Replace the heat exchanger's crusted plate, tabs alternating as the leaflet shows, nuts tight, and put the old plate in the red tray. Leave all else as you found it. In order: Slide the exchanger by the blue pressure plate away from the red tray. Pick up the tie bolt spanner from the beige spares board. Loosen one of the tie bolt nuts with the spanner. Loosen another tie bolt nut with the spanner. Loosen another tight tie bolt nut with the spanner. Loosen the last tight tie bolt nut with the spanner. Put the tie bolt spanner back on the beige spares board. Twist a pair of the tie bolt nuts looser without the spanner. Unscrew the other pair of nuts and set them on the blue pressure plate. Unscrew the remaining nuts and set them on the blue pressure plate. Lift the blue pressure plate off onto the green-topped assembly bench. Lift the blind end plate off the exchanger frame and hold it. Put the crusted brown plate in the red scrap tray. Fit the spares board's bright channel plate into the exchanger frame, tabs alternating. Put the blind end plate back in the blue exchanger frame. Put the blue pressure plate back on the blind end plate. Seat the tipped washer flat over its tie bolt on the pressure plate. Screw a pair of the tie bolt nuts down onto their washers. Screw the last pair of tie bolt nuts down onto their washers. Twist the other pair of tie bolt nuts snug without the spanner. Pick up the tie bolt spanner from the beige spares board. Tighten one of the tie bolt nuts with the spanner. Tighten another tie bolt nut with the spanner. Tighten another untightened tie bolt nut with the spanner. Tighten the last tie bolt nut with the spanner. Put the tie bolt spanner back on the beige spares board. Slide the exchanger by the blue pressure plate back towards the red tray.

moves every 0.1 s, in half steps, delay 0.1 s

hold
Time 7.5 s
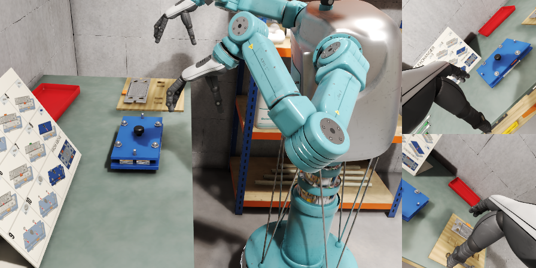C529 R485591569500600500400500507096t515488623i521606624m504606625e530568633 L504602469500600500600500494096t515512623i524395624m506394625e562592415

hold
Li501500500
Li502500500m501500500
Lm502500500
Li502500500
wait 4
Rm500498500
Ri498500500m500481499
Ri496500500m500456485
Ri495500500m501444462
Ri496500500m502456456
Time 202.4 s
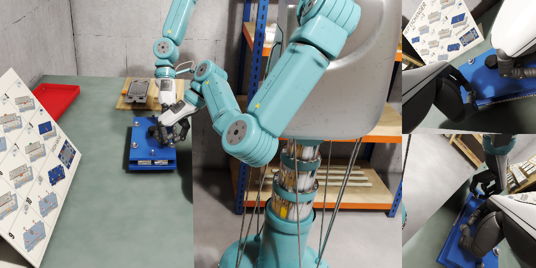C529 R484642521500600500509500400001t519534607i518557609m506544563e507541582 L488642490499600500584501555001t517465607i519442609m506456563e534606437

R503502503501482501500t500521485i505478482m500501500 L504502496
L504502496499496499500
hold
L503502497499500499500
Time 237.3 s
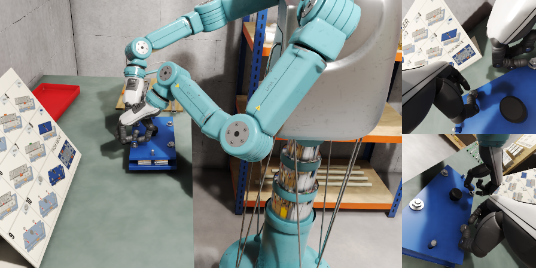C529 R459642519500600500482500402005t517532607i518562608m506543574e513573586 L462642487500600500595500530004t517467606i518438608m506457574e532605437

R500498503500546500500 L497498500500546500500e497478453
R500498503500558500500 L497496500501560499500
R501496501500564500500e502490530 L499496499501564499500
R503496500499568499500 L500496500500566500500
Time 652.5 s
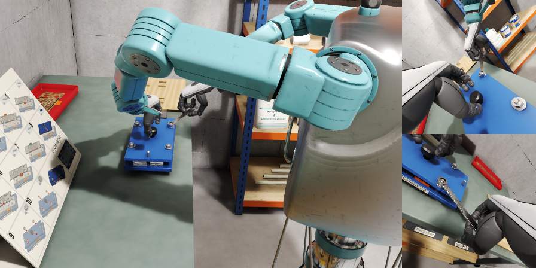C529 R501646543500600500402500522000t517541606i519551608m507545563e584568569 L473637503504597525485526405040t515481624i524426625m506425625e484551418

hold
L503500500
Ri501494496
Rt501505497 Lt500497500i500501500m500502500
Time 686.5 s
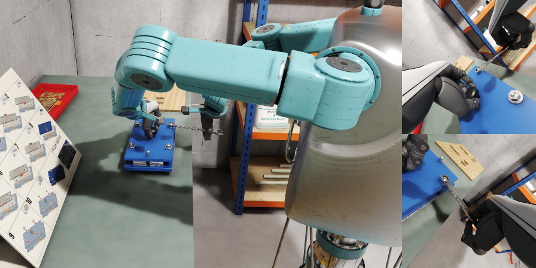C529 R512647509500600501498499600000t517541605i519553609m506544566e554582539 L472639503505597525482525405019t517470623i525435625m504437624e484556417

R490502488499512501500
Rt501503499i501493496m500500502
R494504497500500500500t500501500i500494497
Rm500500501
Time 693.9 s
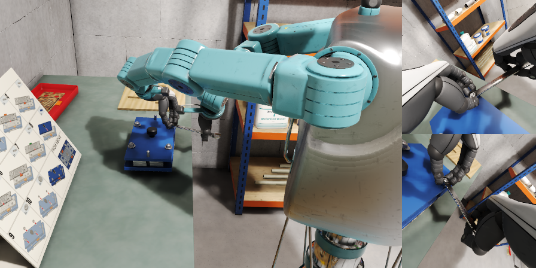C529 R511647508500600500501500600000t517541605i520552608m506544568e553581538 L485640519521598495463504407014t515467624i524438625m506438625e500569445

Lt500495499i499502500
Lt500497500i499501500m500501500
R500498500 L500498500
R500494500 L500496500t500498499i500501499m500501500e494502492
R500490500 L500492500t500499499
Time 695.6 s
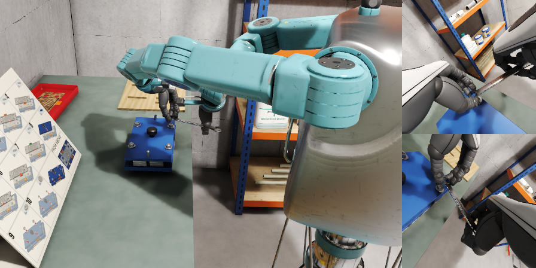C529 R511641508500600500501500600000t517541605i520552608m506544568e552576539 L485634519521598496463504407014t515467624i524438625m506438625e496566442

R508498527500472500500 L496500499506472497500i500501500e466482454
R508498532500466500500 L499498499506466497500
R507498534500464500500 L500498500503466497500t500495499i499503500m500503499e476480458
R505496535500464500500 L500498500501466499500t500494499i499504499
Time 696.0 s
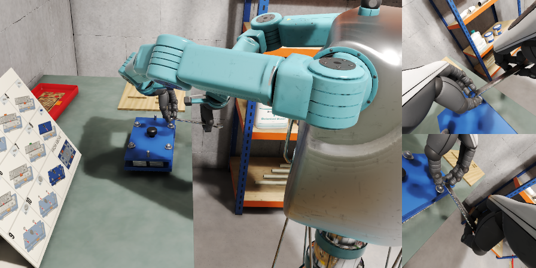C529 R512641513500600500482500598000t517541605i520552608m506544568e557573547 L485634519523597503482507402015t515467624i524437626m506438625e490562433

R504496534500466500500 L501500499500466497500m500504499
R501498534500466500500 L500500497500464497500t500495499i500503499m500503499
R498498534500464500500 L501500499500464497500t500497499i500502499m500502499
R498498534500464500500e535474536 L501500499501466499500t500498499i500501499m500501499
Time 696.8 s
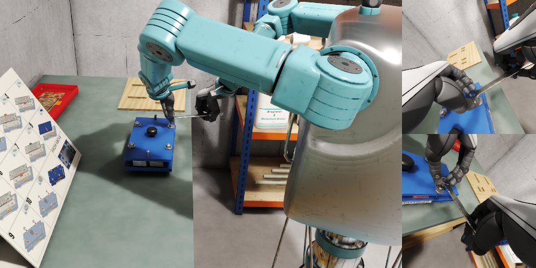C529 R512640528500600501436500577000t517541605i520552608m506544568e571564562 L485634519521597514532507405015t515468624i524438625m506438625e492545434

R495498517500482500500 L500500500500482500500t500497499m500501500
R493498513500486500500 L499498501501486499500e512486514
R495498511500486500500 L499496501501486499500m500502500e510486510
R492500514500482500500e510496504 L500500497500482500500e494502492
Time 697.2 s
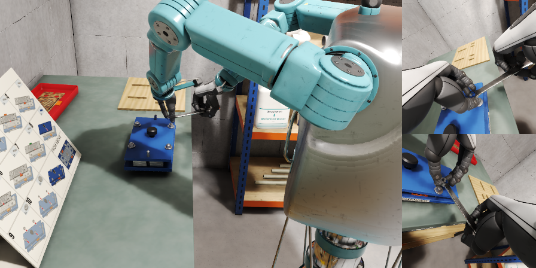C529 R511640531500600501426500568000t517541605i520552608m506544568e575563565 L485634519520596519545508411015t515468624i523438625m506438625e495541437

R488496522500474500500e523484513 L501500496499474501500e488506483
R488500522500474500500e526490516 L505512491497470497500
R492506514499484501500e514496508 L504520490497478494500e477532478
R499512504 L503524494501492493500t500495499i500502500m500502499
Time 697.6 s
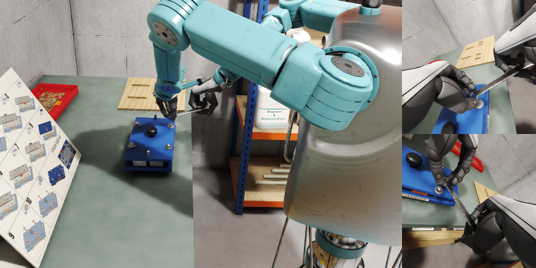C529 R508640535500600501416499555000t517541605i520552608m506544568e578561567 L485634519518596522559507419015t515468624i523438625m506438625e492544434

R500512500 L499520499505500494500
R501508499 L497514500
L500506500501500499500t499497499
L500502500i500501499m500501499
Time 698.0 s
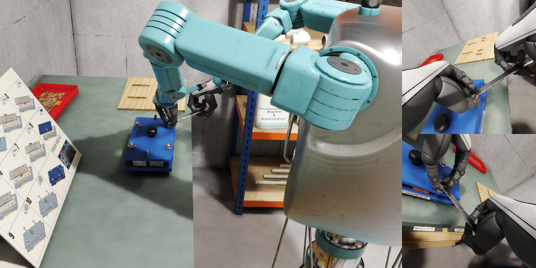C529 R508642535500600500416500554000t517541605i520552608m506544568e578562567 L485638519520595524560507420014t515468624i524438625m507438625e490549431

R500500500 Lt499498500i500501500
Lt500499500
Lt500496499i500502499m500502499
R499498499 L500502500506502497500t500496499i500502499
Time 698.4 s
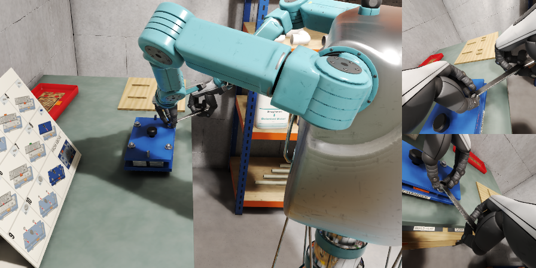C529 R508642535500600500416500554000t517541605i520552608m506544568e578562567 L485638519521595524560507420015t515468624i524438625m507438625e490549431

R498494496500502500500 L497504497511504494500m500502500e479536467
R497494500500500500500 L499504499510500495500e481538468
R500496506500496500500 L501502501504496498500
R506502503500500500500i500497498m500500501 L504500501500500500500e496514493
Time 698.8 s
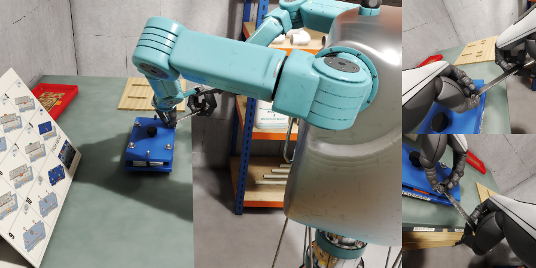C529 R508641535500600500415499553000t517540605i520552608m506544567e578562567 L485639519523593529560510421015t515468624i524438625m507438625e487555426

R510504493500510500500t501505498i501495497 L504500501497510503500e500502500
R505510494499506499500t501507497i501493496m500500498 L504500501496506507500t500497499
R497516506500494500500m500500497 L504502504492494512500t501498500e503506506
R497520509500494500500t501507497i500493496 L504502504491492513500i499501500m500501499
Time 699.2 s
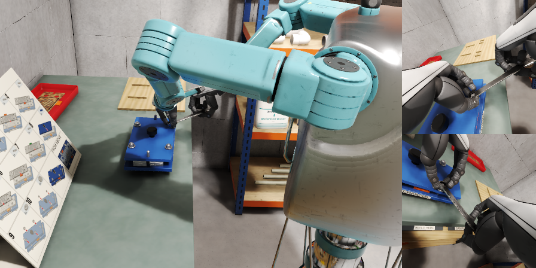C529 R509643535500600500416500555000t517541605i521551608m506544566e578563567 L485639519519595526558510420015t515468624i524438625m507438625e487556427

R504518498500504500500m500500497 L504504501491502513500e505500510
R503514494m500501498 L503504500493504510500
R499508499500500500500m500501498 L501502501495500506500t501498499i500500501e500508503
R497504503 L500502500t501499500
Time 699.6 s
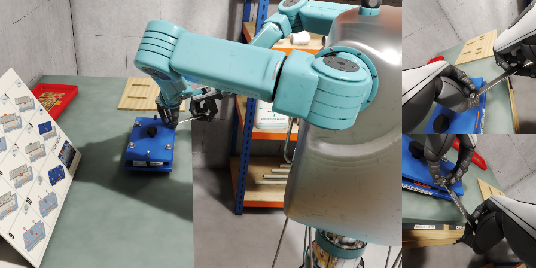C529 R509646535500600500417500556000t517541606i520551608m506545563e578565566 L486640519512597520558510419015t515468624i523438625m507437625e488556428

L500502500499498501500
Rt502505497i501494496m500500499 Lt500499500i500501499m500501500
Rt501501500i500499499
Rm500500501
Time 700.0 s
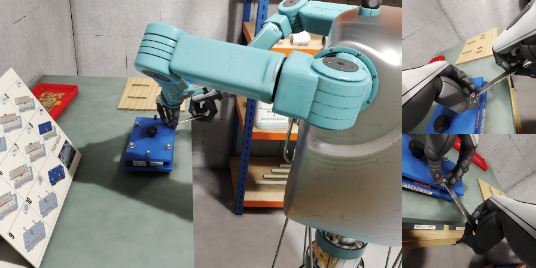C529 R509646535500600500417500555000t517541606i519551608m506545562e578565566 L486640519512597520558510419015t515468624i524438625m507437625e488557428

Rt501500500m500499503
Rt501500499m500499504 Lt501500500i500500501m500501500
Rm500499504 Lt500501500i500499501m500499500e498508496
Rt500501499 Lt500502500i500498500m500498500
Rm500500502 Lt500503500i500498500m500497500
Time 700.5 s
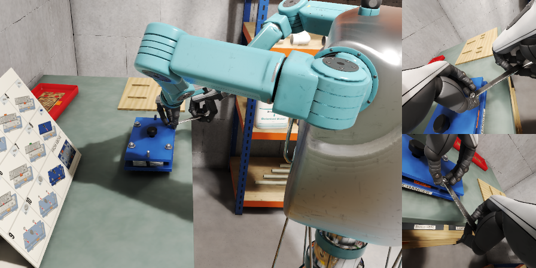C529 R509646535500600500417500555000t518540606i519552608m506544566e578565566 L486640519512597520558509419016t515468624i524437626m507436626e488557428

Ri501499499 Lt500504500i500497500m500497500
Lt500510500i500493500m500493500
Lt500515500i500490499m500491499
Lt500516500
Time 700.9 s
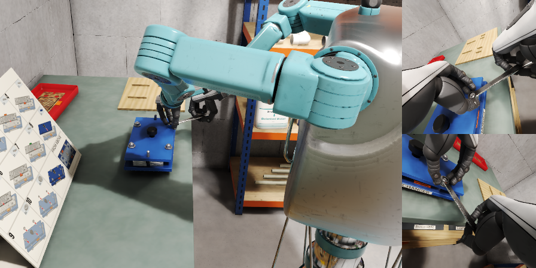C529 R509646535500600500417500555000t517540606i520552608m506544568e578565566 L486640519512597520558510419025t515472624i524432626m507431626e488557428

Lm500496500
Lt500502500
Ri500498499 Lt500497500
L500498500
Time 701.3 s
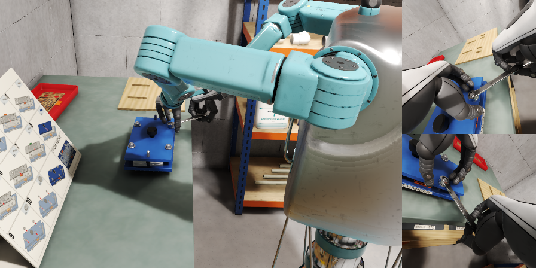C529 R509646535500600500417500555000t517540606i520552608m506544568e578565566 L486640519512597520558510419044t515484624i524425625m507425625e488558428

L500496500e497506494
L500492500e495506490
L500484500e495498490
L494470495500510503500e492486482
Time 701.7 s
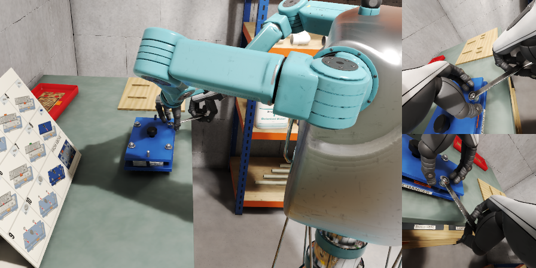C529 R509646535500600500417500555000t517540606i520552608m506544568e578565566 L486639519512597520558510419041t515481624i524425625m507425625e487558426

L481454477503534511500
L468452459505558518500
L457470449508572524500
L452490446513576524500e511438500
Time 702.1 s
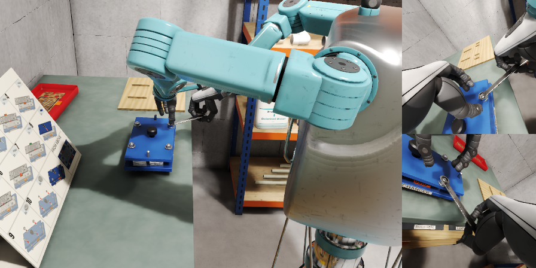C529 R509646535500600500417500555000t517540606i520552608m506544568e578565566 L481630513508598519532516407041t515481624i524425625m507425625e486546421

L454504446515574522500e498488490
L467516453510560515500e488526483
L485530472504534507500e488540483
L497534492
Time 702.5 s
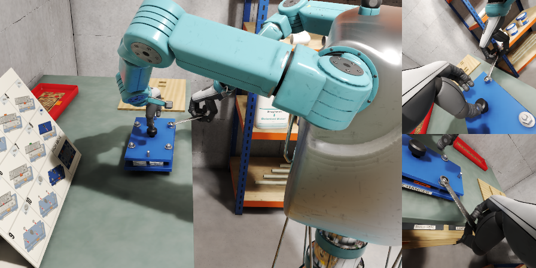C529 R509646535500600500417500555000t517540606i520552608m506544568e578565566 L472632503504597525484526405041t515481624i524425625m507425625e485548418

R500500500 L501534501
Rt501502500 L501526501
L500514500
hold
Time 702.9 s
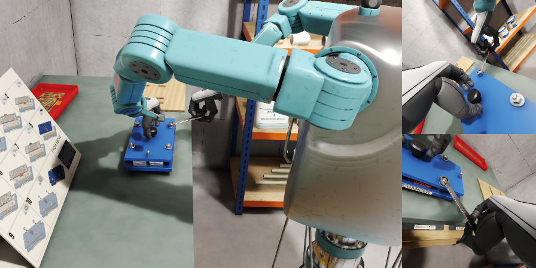C529 R509646535500600500417500555000t517540606i520552608m506544568e578565566 L473638503505597525482526405041t515481624i524425625m507425625e484553418

Rt500503499i500497499
Rt501505497i501495497
Rt501507496i501493495m500500498
Rt501508496m500500497 Lt500499500i500501500m500502500
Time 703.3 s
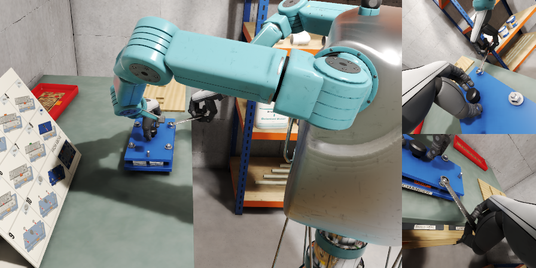C529 R509646535500600500417500555000t517541605i521551608m506544568e578565566 L473638503505597525482526405041t515481624i524425625m507425625e484553418

Rt501507497i499493496 Lt500496500i500504500m500505500
Rm500500497 Lm500505500e497508492
Rm500501498 Lt500496500i500504500m500505500
Rt501506497i496495497m500501498 Lt500497500i500504500m500505500
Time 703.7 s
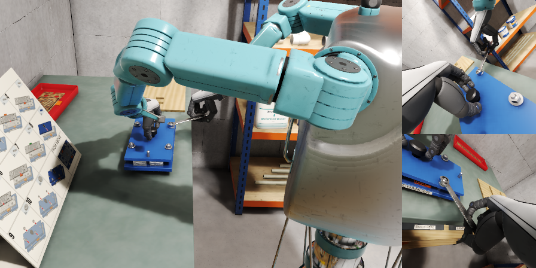C529 R509646535500600500417500555000t517541606i524549607m506544564e578565566 L473638503505597525482526405033t515478624i524429625m507430625e484554417

Rt501504498i496497498 Lt500497500i500504500m500505500
Rt501503499i497498499 L501502501t500497500i500504500m500505500
Rt502504498i501496497m500500501 Lt500497500i500504500m500500499
Rt502505497i501495496 Lt500496500i500504500
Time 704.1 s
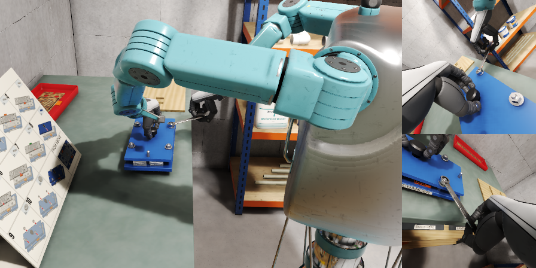C529 R509646535500600500417500555000t517541606i520551608m506545563e578565566 L473638503505597525482526405026t515475624i524433625m507434626e484554417

Rt502506497i501494496m500500501 Lt500497500i500501500m500503499
Rm500500499 Lt501483495i499507497m499512496
Rt502507496i501493495 Lt503472490i498513496m499517494
Rt501504498i500496497m500501497 Li498513496
Rt500501499i499499498m500500499 Li498513496
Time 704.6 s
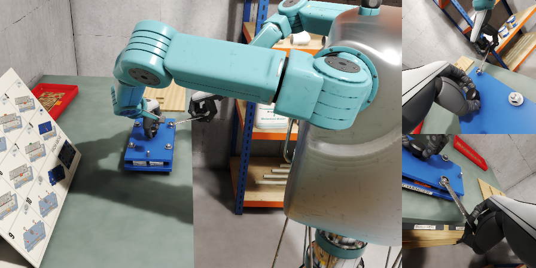C529 R509646535500600500417500555000t517541606i521551608m506545563e578565566 L473638503505597525482526405022t515472624i524435625m506435625e484554417

Ri499499499m500499503
Rm500499505 L500500500
Rt501500500
Rm500500503 Le497508492
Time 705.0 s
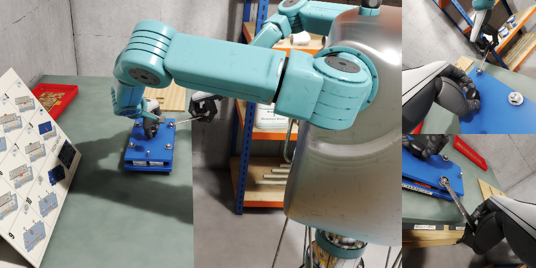C529 R509646535500600500417500555000t517541606i520552608m506544565e578565566 L473638503505597525482526405022t515472624i524435625m506435625e484554417

Ri500499499
Rt501501499
hold
hold
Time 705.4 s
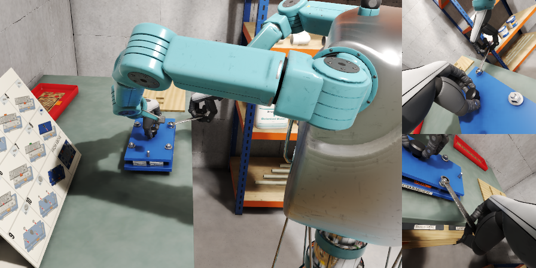C529 R509646535500600500417500555000t517540606i519552608m506544567e578565566 L473638503505597525482526405022t515472624i524435625m506435625e483555416

L500508500
R501500499 L500518500
R505504491500510500500 L500524500t503472490i498514496m499516494
R509508484500520500500 L499530501500500500500t503469487i498516495m499518493
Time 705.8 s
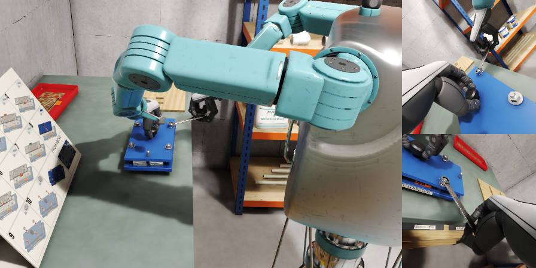C529 R510646534500600500418500557000t517540606i519552608m507544567e577566566 L473639503505596526482526405022t515472624i524435625m506435625e483556416

R509506478500524500500 L500534503t504465484i497517494m499520491
R509504478500526500500t501504498i501496497 L500536506t504464484i497519494
R508502477500526500500t501507497i501493496m500500499e472508480 L500538506
R508502477499526499500i501491495m500500497 L500538508m499520491
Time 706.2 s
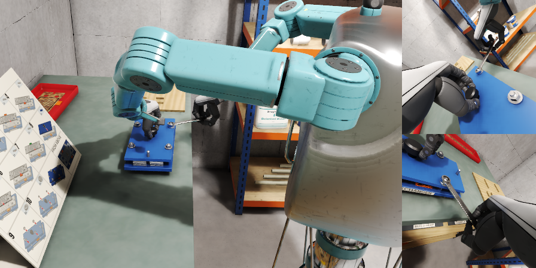C529 R512647530499600501430499571000t517542605i519553608m506544567e573569563 L472639503505597526482526405020t516470623i525434625m506435625e484556417

R506504476499526499500
R505504474500524500500t501506497m500500497
R501502482500514500500t501506497 L503536508
R497500489i497492496m500501499
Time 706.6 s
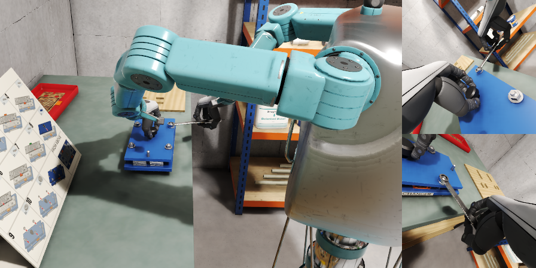C529 R514647526500600500443499582000t517542605i524551607m507545563e568571559 L472639503505597525482525405019t517470623i525434625m505437625e484556417

Rt500502499i496496498m500501498
R497500494t501500500i497498499m500500501
Rt501500499m500499502
Rm500499504
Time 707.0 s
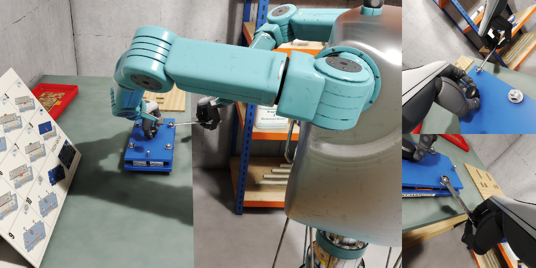C529 R513647525500600500443500582000t517541606i520553609m507545563e568571559 L472639503505597525482526405019t517469623i525434625m505437625e484556417

R498502496500504500500
R500502486500514500500m500499503
R501502476500522500500t500501500
R500502470500526500500t500504499i500492496
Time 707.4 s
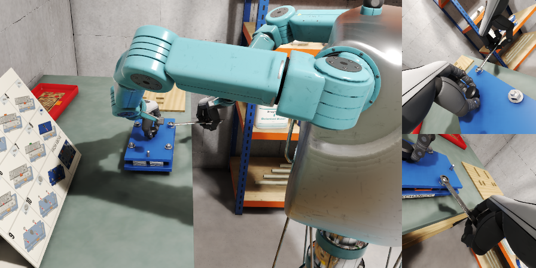C529 R514647523500600501451499587000t517541605i520555610m507544567e566573556 L472639503505597525482525405019t517470623i525434625m505437625e484556417

R501504473499520499500t501507497i501488493m500500499
R501504479m500500497e483504484
hold
Rt501500500i502491495m500500497 L502536507
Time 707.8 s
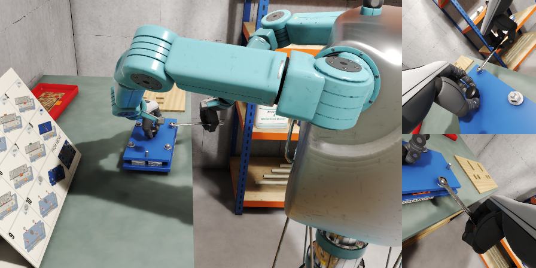C529 R514647521500600501460500592000t518544605i518555610m507545565e563574554 L472639503505597525482525405019t517469622i526434625m505437625e484556418

Rt500499501i501493496m500500498
R498504490500496500500m500499500
R499504499500488500500m500499502 L504534507
R499504510500478500500 L504530507
R498504520500472500500t501502499i502490495m500499503 L504524504
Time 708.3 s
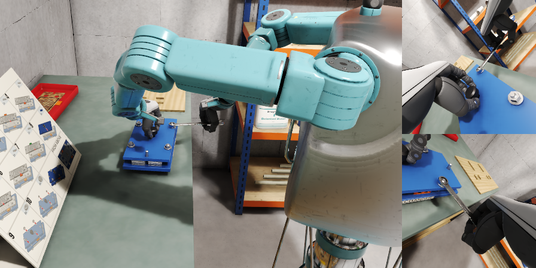C529 R514647522500600500456500590000t518543605i518555610m507545565e565573555 L472639503505597525482525405019t517469622i526434625m505437625e484556417

R495502526500470500500i502491495m500500499 L504518501
R494502530501472501500t500501500i501495497m500500499 L504510501
R495500528501474501500m499500500 L504504501
R496500519500484500500t500502499m500500502
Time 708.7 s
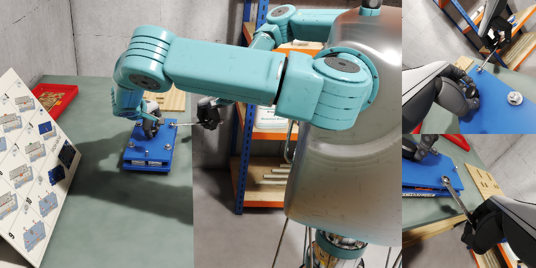C529 R513647527500600501439500579000t518542606i519552609m507544565e570571561 L472639503505597525482526405019t516469623i525434625m504437625e483556416

Rt501505497i502493495 L504504501
Rt501507496i502492494m500500499
Ri501491494m500500497
hold
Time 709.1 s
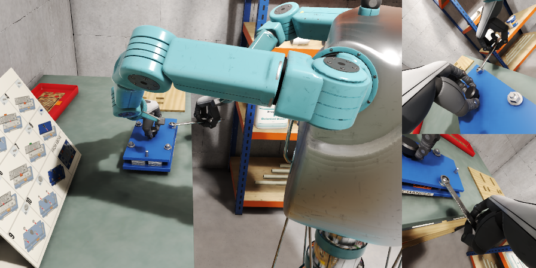C529 R513647528500600501435500576000t518542606i522551608m506544566e571570561 L472639503505597526482526405019t516469623i525434625m504437625e483556416

Ri499493495m500501498 L504502501t502482494i498510497m501510496
L504498501t501500500i500501500m500501500
Rm500501499 L504494501t500501500i500499500m500499500
L504494501t500501500i500498500m500499500
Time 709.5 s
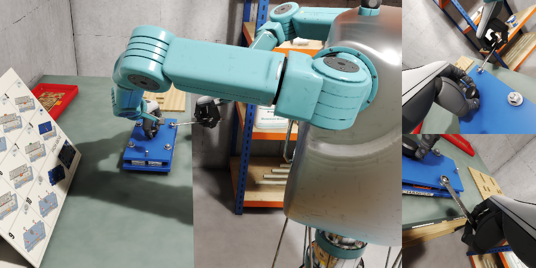C529 R513647528500600501435500576000t517542606i520551608m506545563e571570561 L473639503505597525482526405022t516471623i526433626m504436626e483555416

L504488501t500501499i500498499m500498499
L503478500t500501499i500497500m500498499
L510466512496490496500t500506500i499494500m501492499
L524456533486474489500t500506501i499495500
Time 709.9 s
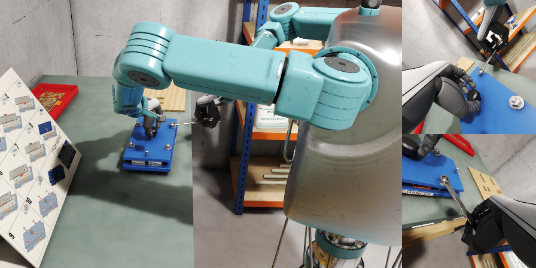C529 R513647528500600501435500576000t517542606i520551608m506545563e571570561 L473636504505597525483526405028t515475623i526431625m504433625e484551416

L534462546480466486500t500506501i499497500m502494500
L532482541481466488500t500502501i499499500
L529502536484468488500i499500500m501500500
Re500498500 L526510533485468486500e531488554
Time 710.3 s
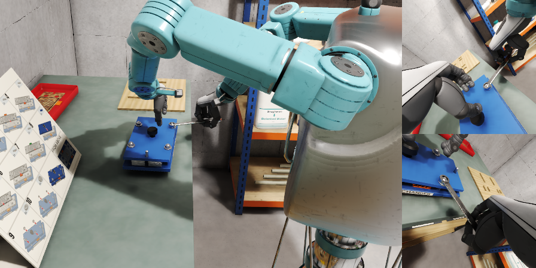C529 R513647528500600501435500576000t517542606i520551608m506545563e571570561 L480630511509598515507514401039t515481624i524426625m506426625e491540429

Re499498499 L524516530487470485500t500499500e525502543
L522522529488472483500e522512540
L518526525490472485500e521514536
L512518517493480490500e509516520
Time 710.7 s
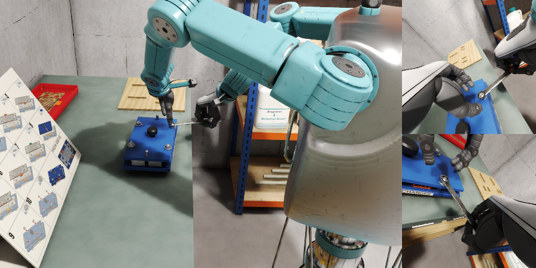C529 R513647528500600501435500576000t517542606i520551608m506545563e571570561 L485633517518598508528503404039t515480624i524426625m506426625e496541438

Le500508503
hold
hold
hold
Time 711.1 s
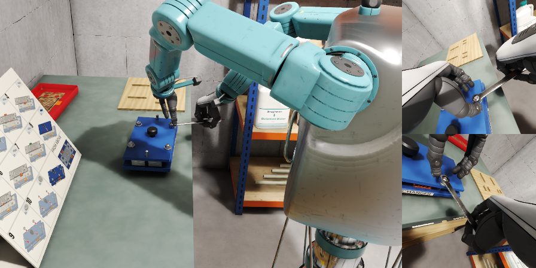C529 R513647528500600501435500576000t517542606i520551608m506545563e571570561 L486635519520598507534500406039t515480624i524426625m506426625e496542439

R501498499 L503512500504500501500t500496500i500505500m500504500
R503496500 L504522498507500501500
L503526497t500496500m500504500
L500520500501500501500i500501500m500501500
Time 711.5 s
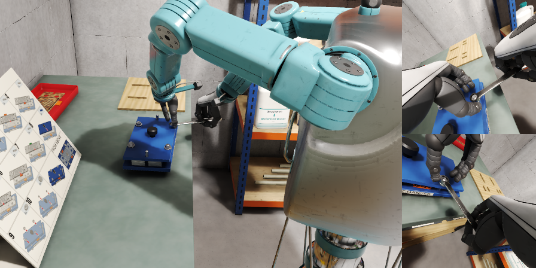C529 R513647528500600501435500576000t517542606i520551608m506545563e571569562 L486638519519598510534503406031t515477624i524431625m506430625e495545438

L500512500t501489498i499505499m500505499
Lt500499500i500501500m500501500
Lt500492498i500505499m500504499
Lt499504501i500498501m500499501
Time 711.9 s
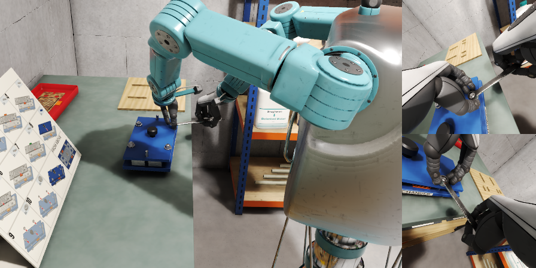C529 R513647528500600501435500576000t517542606i520551608m506545563e571569562 L486640519519598510534503406021t516470623i524435625m506433624e495546438

hold
Lt500500502i500503501m500503501
Lt500497501
Lt500495500m500505500
L500502500t500494498i500504499m500503499
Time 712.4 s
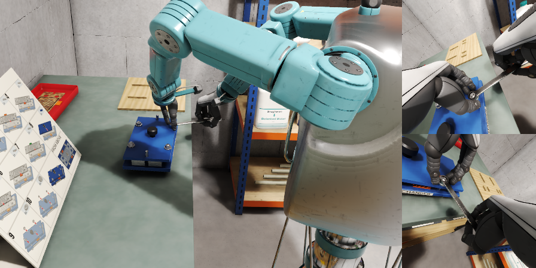C529 R513647528500600501435500576000t517542606i520551608m506545563e571570562 L486640519519598510534504406020t515471625i524437626m506436625e495546438

Lt500498500i500501500m500502500
hold
Lt500501500i500501500m500500501
Lt500496499i500503499m500501500
